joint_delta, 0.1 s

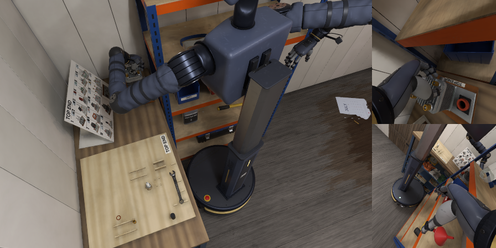R joints 72 143 -118 115 124 -70 -132, 18 -467 242, 0 0 -100, 13 99 0, 96, tips 15 -12 123, 21 106 124, 4 106 125, -13 107 122, -28 104 102. L joints 39 43 -44 85 77 -63 -39, 559 224 187, -1 1 -100, -50 87 1, 29, tips 15 -24 124, 24 -69 125, 6 -69 125, -10 -41 63, -21 -39 57. Torso joints 930. Base. Camera -430 560 1135, 47 -30 -83, -59 -81 -4

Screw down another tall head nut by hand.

R501499500498500500500500t500500500i500500500m500500500 L387462617607241501827499t500501500i500500500m500500500r500500502l500500502 B500500500
